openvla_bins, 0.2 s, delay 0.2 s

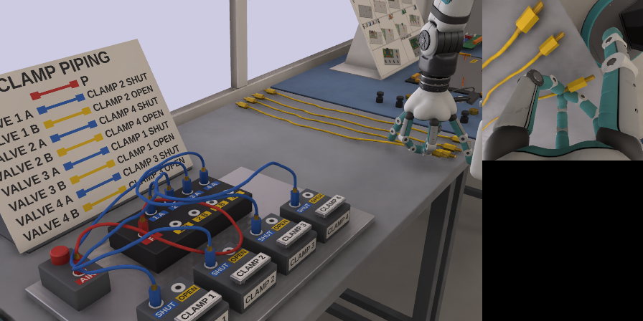R 402 -19 1210, 1 89 45, -66 35 -67, 3, tips 0 -9 133, 92 -30 144, 5 8 133, -6 7 133, -91 -30 145. Base. Camera 558, -1 -89 -45

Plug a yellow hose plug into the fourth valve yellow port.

120 109 109 128 144 136 0 128 128 128 127 129 128 128 128 128 128 128 128 128 128 128 128 128 128
